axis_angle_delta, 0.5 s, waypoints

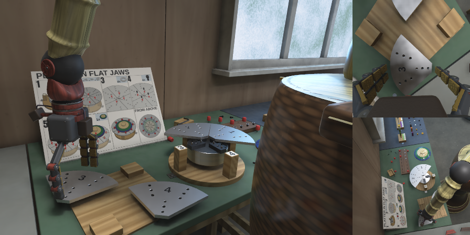R 461 398 860, -1 0 -100, -84 54 1, 132. Camera -98 412 1202, 85 -43 -32, -44 -90 3

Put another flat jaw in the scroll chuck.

position: 0.1 0.0 -1.3; rotation: 0.26 -0.96 0.00 0.6
